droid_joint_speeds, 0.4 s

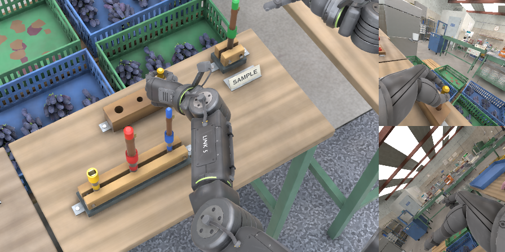R joints 41 65 -39 141 3 -62 157, 520 -188 451, 73 68 -5, 68 -73 1, 81, tips 13 -10 103, 18 89 104, 3 90 105, -11 90 102, -24 88 86. L joints 52 -5 -70 47 -17 -45 147, 692 -93 118, 57 -60 -55, -73 -69 0, 4, tips 13 -28 104, 13 -51 105, 5 -36 58, -8 -34 52, -17 -33 47. Torso joints 800. Camera 149 473 1238, 31 -39 -87, -76 -65 2

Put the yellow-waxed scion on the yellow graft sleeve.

[0.00, 0.00, 0.00, 0.00, 0.01, 0.00, 0.00, 0.00, 0.000, 0.000, 0.000, 0.000, 0.000, 0.000, 0.000, 0.000, 0.000, 0.000, 0.000, 0.000, 0.000, 0.000, 0.000, 0.18, 0.23, 0.03, 0.63, 0.38, -0.45, -0.33, 1.00, 0.000, -0.003, -0.002, 0.000, 0.000, 0.000, 0.000, 0.000, -0.006, 0.000, 0.000, -0.004, -0.001, 0.000, -0.005, -0.002]
